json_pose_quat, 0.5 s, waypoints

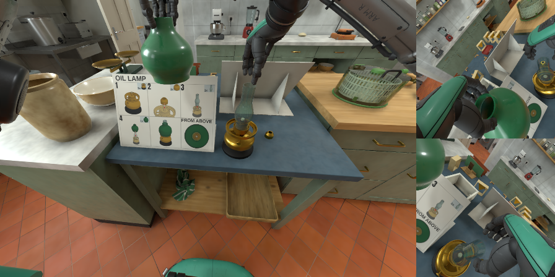R 565 -76 312, 1 0 -100, 99 17 1, 52, tips 15 14 124, 21 80 125, 4 80 125, -12 81 122, -27 83 109. L 569 159 433, 0 -1 -100, -89 45 0, 47, tips 15 -18 124, 22 -79 125, 3 -81 125, -13 -72 121, -27 -75 109. Base. Head 5 37. Camera 142 8 459, 72 7 -70, 9 -100 -1
{"right": {"position": [0.565, -0.076, 0.312], "rotation": [0.001, 0.645, 0.764, 0.003], "gripper": 0.052, "thumb": [0.015, 0.014, 0.124], "index": [0.021, 0.080, 0.125], "middle": [0.004, 0.080, 0.125], "ring": [-0.012, 0.081, 0.122], "little": [-0.027, 0.083, 0.109]}, "left": {"position": [0.569, 0.159, 0.433], "rotation": [0.002, 0.523, -0.852, 0.004], "gripper": 0.047, "thumb": [0.015, -0.018, 0.124], "index": [0.022, -0.079, 0.125], "middle": [0.003, -0.081, 0.125], "ring": [-0.013, -0.072, 0.121], "little": [-0.027, -0.075, 0.109]}, "base": [0.000, 0.000, 0.000], "head": [0.090, 0.642]}

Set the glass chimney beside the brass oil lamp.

{"right": {"position": [0.566, -0.075, 0.256], "thumb": [0.015, 0.013, 0.124]}, "left": {"gripper": 0.032, "thumb": [0.018, -0.057, 0.110], "index": [0.020, -0.054, 0.119], "middle": [0.004, -0.064, 0.121], "ring": [-0.013, -0.069, 0.121]}}
